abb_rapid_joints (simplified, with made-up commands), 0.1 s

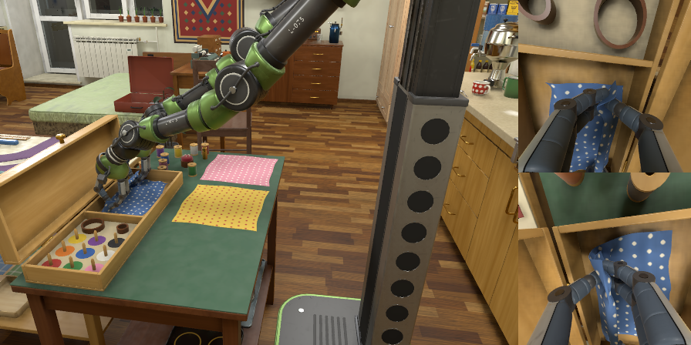R joints -14 45 13 -51 -16 -119, 731 -84 804, 15 0 -99, -99 4 -15, 0, tips 0 -7 145, 12 3 146, -12 3 147. L joints -13 35 33 -28 -23 -145, 723 96 812, 15 0 -99, 99 2 15, 0, tips 0 7 144, 12 -2 146, -12 -4 146. Torso joints 727. Base. Camera 178 1027 1371, 11 -90 -42, -99 -13 1
T_ROB_R: MoveAbsJ [-14.3,44.8,13.2,-50.6,-15.7,-119.0], v10, fine, tool0;
T_ROB_R: g_MoveTo 0.0;
T_ROB_R: Set_thumb [0.0,-6.9,144.8];
T_ROB_R: Set_index [11.5,3.3,146.4];
T_ROB_R: Set_middle [-11.5,2.8,146.7];
T_ROB_L: MoveAbsJ [-13.3,35.3,33.2,-27.7,-23.1,-144.7], v10, fine, tool0;
T_ROB_L: g_MoveTo 0.0;
T_ROB_L: Set_thumb [0.0,6.9,143.6];
T_ROB_L: Set_index [11.5,-2.2,145.7];
T_ROB_L: Set_middle [-11.5,-3.8,146.3];
Set_torso [727.0];
Set_base [0.0,0.0,0.0];

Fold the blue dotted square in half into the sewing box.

T_ROB_R: MoveAbsJ [-14.2,46.8,9.5,-51.9,-15.1,-117.5], v150, fine, tool0;
T_ROB_R: Set_thumb [0.0,23.6,124.8];
T_ROB_R: Set_index [11.5,-22.4,131.4];
T_ROB_R: Set_middle [-11.5,-22.6,131.3];
T_ROB_L: MoveAbsJ [-13.6,37.2,28.9,-26.3,-23.7,-145.4], v200, fine, tool0;
T_ROB_L: Set_thumb [0.0,-21.5,125.3];
T_ROB_L: Set_index [11.5,19.4,132.9];
T_ROB_L: Set_middle [-11.5,20.8,131.8];
Set_base [0.1,0.0,0.0];
